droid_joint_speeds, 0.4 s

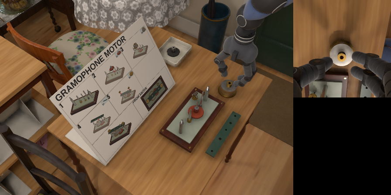R joints 132 43 -124 126 -71 22 -18, 611 -237 91, -1 -1 -100, -99 -11 1, 33, tips 0 -29 177, 15 27 178, -15 27 178. Torso joints 485. Base. Camera 361 431 882, 42 -40 -81, -73 -69 -4

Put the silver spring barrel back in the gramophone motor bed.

[-0.05, 0.01, -0.01, 0.01, 0.03, -0.07, 0.01, 0.71, 0.000, -0.023, 0.000, 0.000, 0.021, 0.000, 0.000, 0.022, 0.000, -0.001, 0.000, 0.000, 0.000]
